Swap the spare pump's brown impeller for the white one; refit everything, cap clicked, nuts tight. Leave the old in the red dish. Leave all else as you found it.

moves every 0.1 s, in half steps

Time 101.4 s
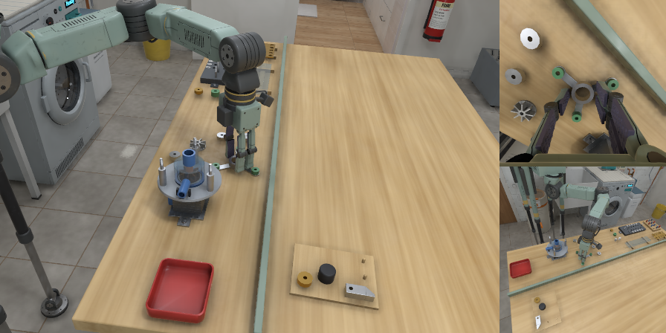C538 R501636436500600500559500419045e438582500

hold
hold
R500474500500506500500
R497444499500512500489
R496410493500522500500
R491392486500530500500
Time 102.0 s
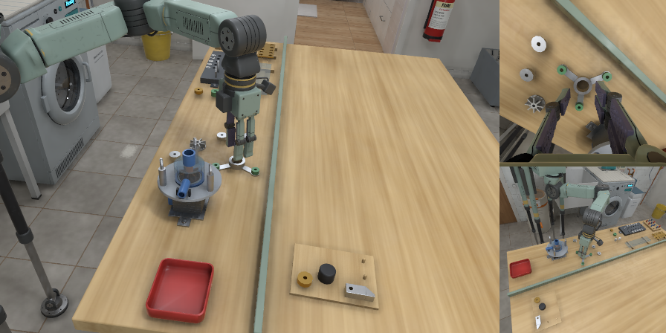C538 R500625435500600500551500414039e437577499

R482384470500536500500e505454475
R471392457501536502500
R459406438501536502500
R447428421500536500500
R438456407500536500500
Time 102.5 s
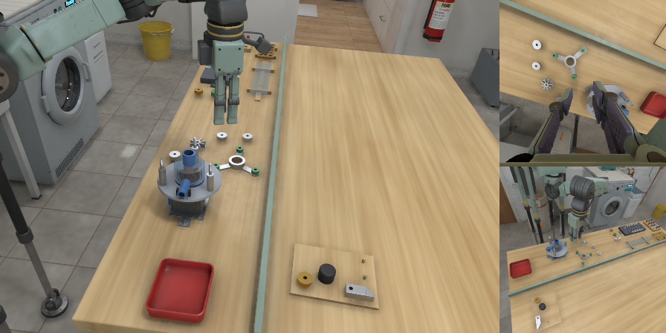C538 R491598421500600500520500402034e439565490

R437480403500536500500
R446514417500532500500
R457542434501528502500
R476564464499520503500
R491568486498512501500
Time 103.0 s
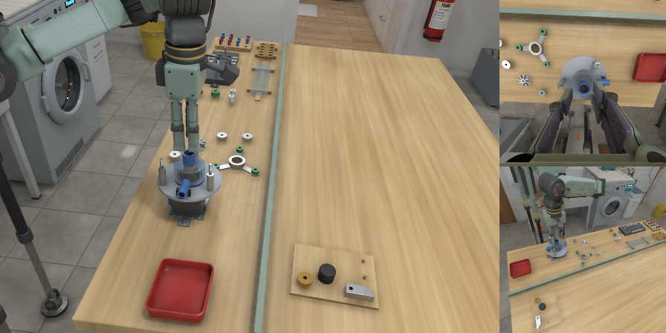C538 R478603402500600500492500400034e445566482

R499556498498506501500
R500538500500502500466e506526506
R500518500
hold
R501500502
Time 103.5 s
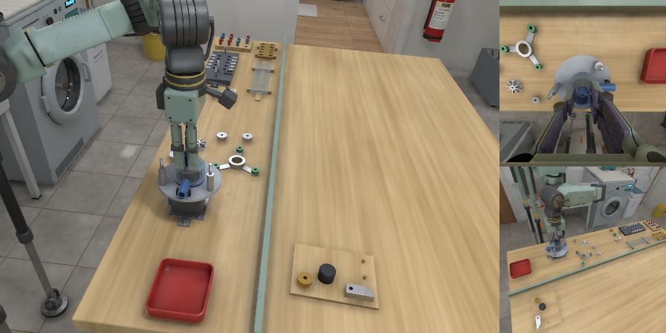C538 R478612402500600500489500401023e446571483

hold
hold
hold
hold
hold
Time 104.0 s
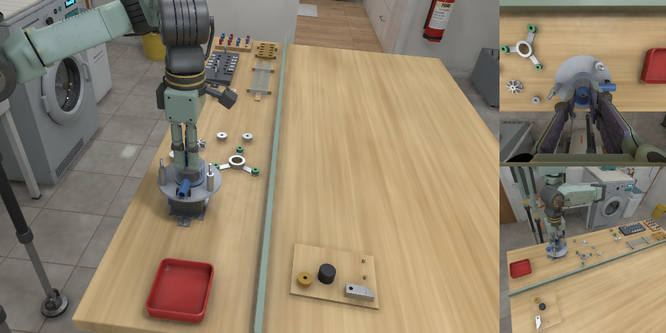C538 R478612402500600500489500401022e446571484

hold
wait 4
R499488498
R499476498
R499456498
R500440500
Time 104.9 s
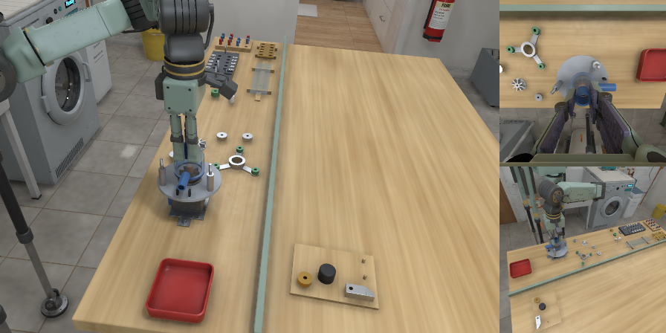C538 R478606401500600500489500401022e445569482

R501432502
R499422496
R487430479
R473448456
R457472426
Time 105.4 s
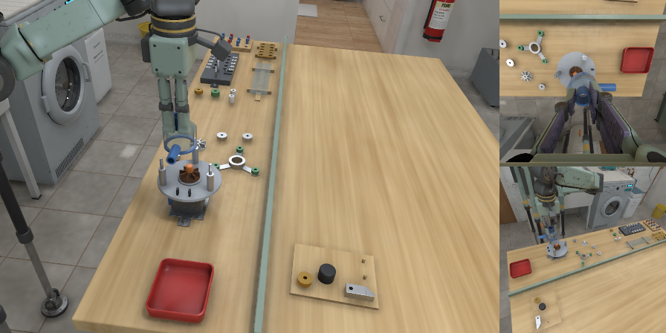C538 R474589395500600500489500401022e444559476

R443490403
R441502403
R449512416e514498439
R468534447
R485558473
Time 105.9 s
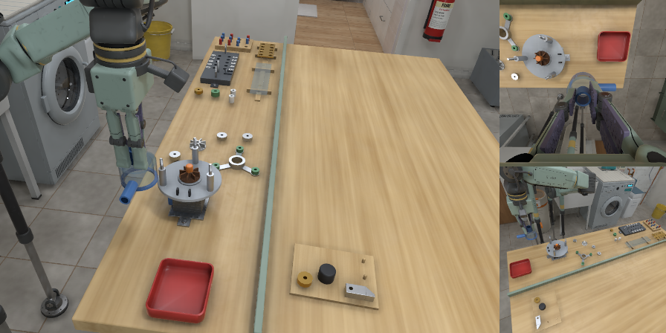C538 R461593374500600501489501401022e448556460

R496576493
R499588498
R500594500
R500592500
R501582502
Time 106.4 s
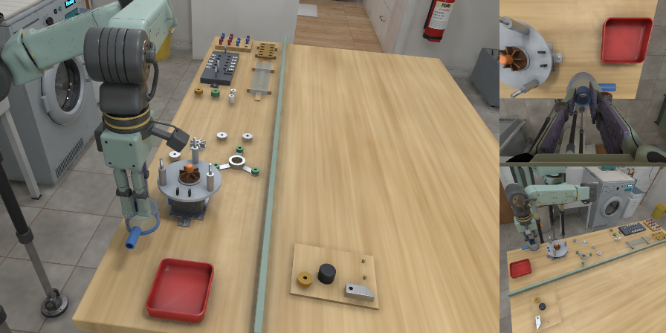C538 R461617373500600500489500401022e451566462

R501574502
R500554500
R500534500
R500518500
R500508500500500500512
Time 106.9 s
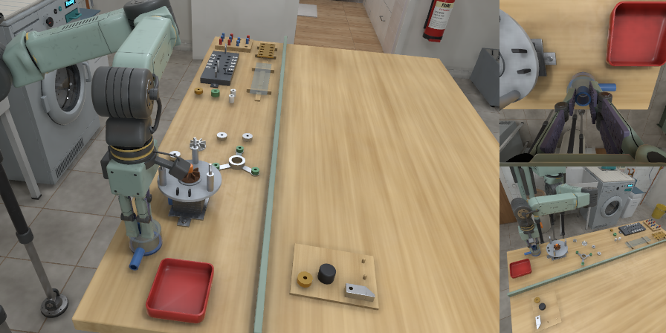C538 R461628373500600500489500401022e453571463

hold
R500498500
hold
hold
hold
R500474500e499496498
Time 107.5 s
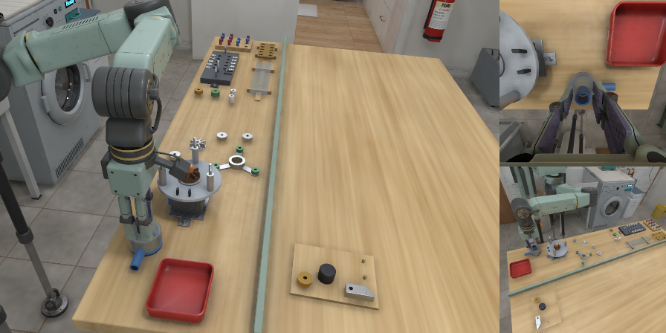C538 R461628373500600500489500401034e453571463

R500444500500500500491
R501416504
R506396511
R516386524
R524396541
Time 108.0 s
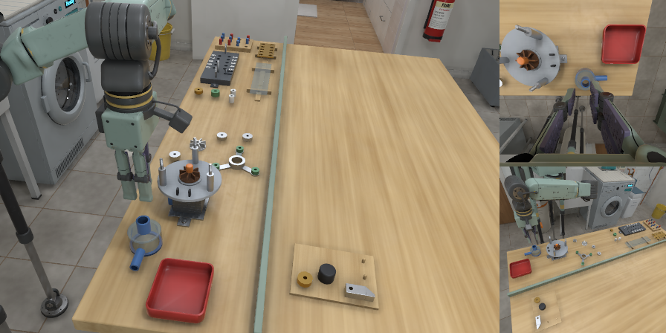C538 R463605376500600500489500401025e450562464

R538414565
R551444584
R554482590e487514557
R550518583
R537556562
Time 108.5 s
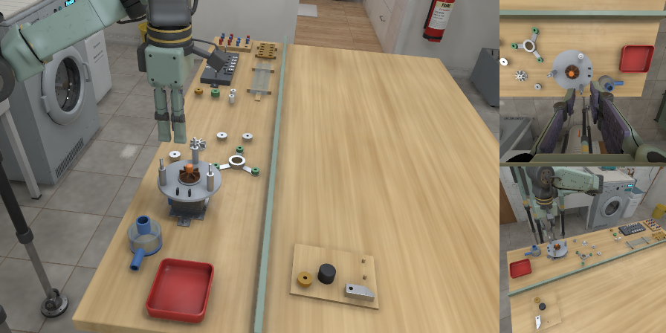C538 R475594397500600500489500401025e445561477

R523584537
R509588514
R503580503
R500556500
R500538500500500500475
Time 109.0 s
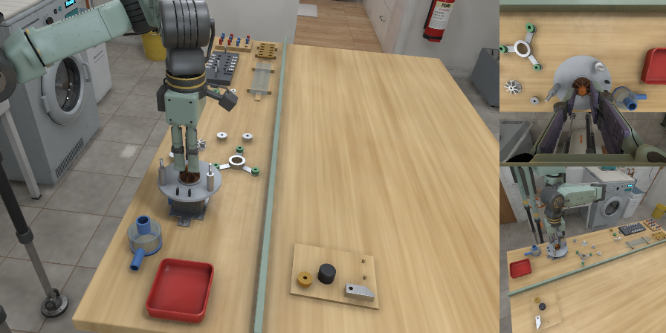C538 R478614401500600500489500401025e446571484

R500518500
R500506500500498500500
hold
hold
R499498498
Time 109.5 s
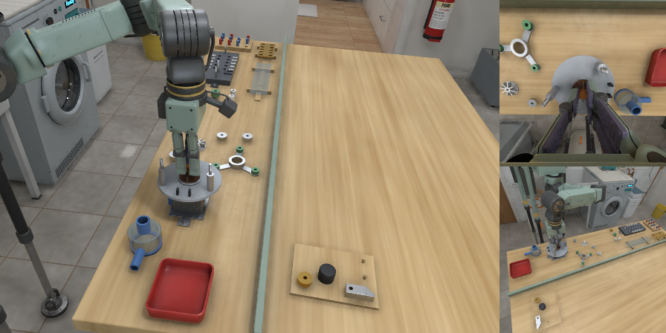C538 R478617402500600500490500401012e446572484

R499498498498502501500
hold
hold
R499484498
R499468498
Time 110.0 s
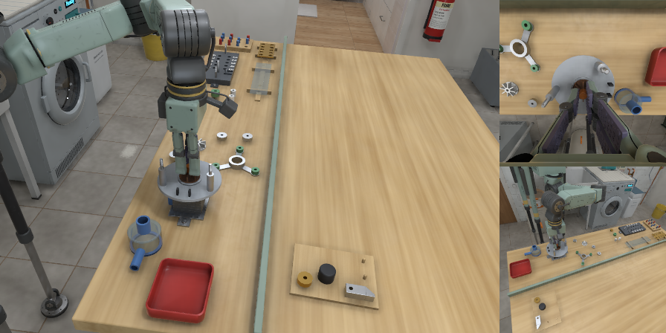C538 R478617402500600500489500401011e446572484

R499444498
R499438498
R503428495
R508424487e503468470
R527446460
